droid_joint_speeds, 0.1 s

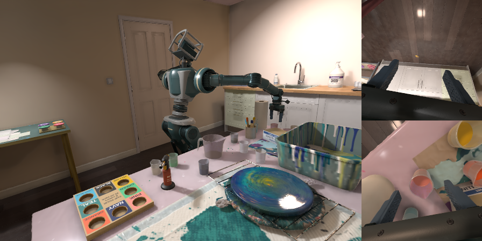R joints 88 56 -117 57 -74 66 20, 512 -508 109, 0 0 -100, -39 -92 0, 85. L joints 110 73 -84 132 90 -83 46, 408 246 389, 49 -13 -86, 26 97 0, 87. Torso joints 421. Base. Camera -937 -1177 539, 58 77 -26, 78 -62 -7

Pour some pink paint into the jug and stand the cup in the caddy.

[-0.10, 0.04, 0.00, 0.09, -0.03, -0.13, -0.08, 0.29, 0.00, 0.00, 0.00, 0.00, 0.00, 0.00, 0.00, 0.21, 0.000, 0.000, 0.000, 0.00]
